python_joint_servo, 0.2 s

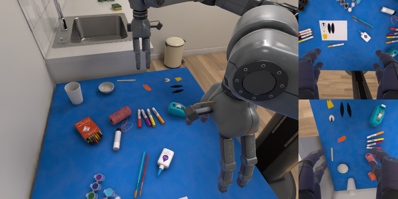R joints 105 63 -96 100 98 -96 -47, 649 -355 234, 0 0 -100, 9 100 0, 135, tips 22 -79 178, 22 76 179, -22 76 179, -22 -75 179. L joints 116 53 -103 93 -74 97 -51, 588 200 296, 0 0 -100, 0 -100 0, 151, tips 22 88 176, 22 -88 176, -22 -88 176, -22 88 176. Torso joints 552. Camera 792 390 670, -18 -70 -69, -97 23 1
right.servo_j([1.831, 1.092, -1.670, 1.744, 1.714, -1.681, -0.825])
right.gripper.move(0.135)
right.move_thumb(0.022, -0.079, 0.178)
right.move_index(0.022, 0.076, 0.179)
right.move_middle(-0.022, 0.076, 0.179)
right.move_ring(-0.022, -0.075, 0.179)
left.servo_j([2.020, 0.919, -1.793, 1.620, -1.296, 1.696, -0.883])
left.gripper.move(0.151)
left.move_thumb(0.022, 0.088, 0.176)
left.move_index(0.022, -0.088, 0.176)
left.move_middle(-0.022, -0.088, 0.176)
left.move_ring(-0.022, 0.088, 0.176)
torso.move(0.552)

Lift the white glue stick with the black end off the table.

right.servo_j([1.797, 0.999, -1.671, 1.706, 1.695, -1.640, -0.555])
right.gripper.move(0.134)
right.move_thumb(0.022, -0.074, 0.176)
right.move_index(0.022, 0.074, 0.176)
right.move_middle(-0.022, 0.074, 0.176)
right.move_ring(-0.022, -0.073, 0.176)
